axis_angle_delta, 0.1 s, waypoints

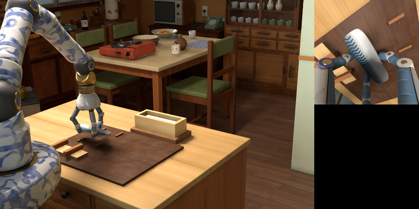R 543 135 65, 1 0 -100, 44 -90 0, 65, tips 0 -40 146, 36 20 147, -34 20 146. Base. Camera -630 -933 696, 79 52 -33, 54 -84 -3

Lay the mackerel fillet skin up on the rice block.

position: 1.6 -1.2 1.7; rotation: 0.96 0.24 0.13 0.3; gripper: 4.9; thumb: 0.0 0.1 0.1; index: -0.5 -0.3 0.0; middle: 0.2 0.1 0.0
base: 0.0 0.0 0.0
